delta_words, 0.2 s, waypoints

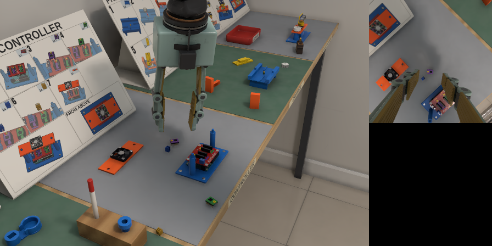R -23 510 818, -9 99 8, 98 7 18, 63. Camera 587, -1 54 84, 100 1 0

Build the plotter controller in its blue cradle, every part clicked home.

R left 6 down 18 away 8 tipnear 3 ccw 3 tipright 3
